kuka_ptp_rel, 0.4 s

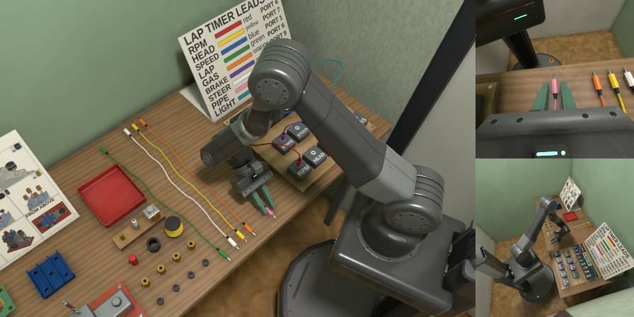R joints -6 59 89 21 76 15, 384 53 22, -68 28 -68, 38 93 0, 20. Torso joints 497. Base. Camera 235 557 1042, 24 -50 -83, -89 -45 1

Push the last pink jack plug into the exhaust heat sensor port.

PTP_REL {A1 -0.15, A2 0.81, A3 0.15, A4 0.20, A5 -0.92, A6 -0.29}
